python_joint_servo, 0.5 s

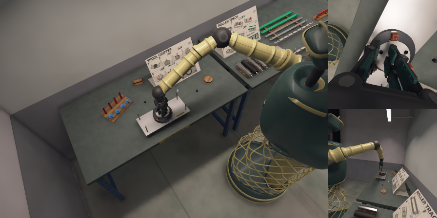R joints 113 -9 49 70 -48 -61 -13, 790 250 993, 1 0 -100, 95 -30 1, 20. Torso joints 705. Base. Camera 266 916 2289, 34 -44 -83, -88 -47 -11
arm.servo_j([1.980, -0.164, 0.857, 1.227, -0.843, -1.070, -0.225])
arm.gripper.move(0.020)
torso.move(0.705)
base.move(0.000, 0.000, 0.000)

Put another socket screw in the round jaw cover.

arm.servo_j([1.954, -0.175, 0.836, 1.220, -0.849, -1.043, -0.223])
arm.gripper.move(0.016)
